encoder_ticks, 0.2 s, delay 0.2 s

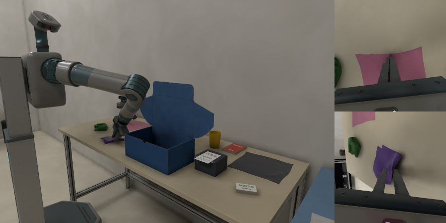R joints 79 62 -124 127 80 -21 57, 384 -162 32, 0 67 -74, 0 -74 -67, 22. L joints 81 33 -105 83 85 -69 -31, 661 214 18, 0 -1 -100, 99 12 0, 2. Torso joints 758. Base. Camera -203 -1446 528, 61 76 -23, 78 -62 0
2941,2749,633,3496,2953,1813,2693,22,2967,2421,849,2994,3010,1268,1701,2,758,0,0,2048

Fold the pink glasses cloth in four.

3008,2729,673,3571,2841,1623,2845,28,2966,2420,848,2991,3010,1269,1700,0,759,0,0,2048
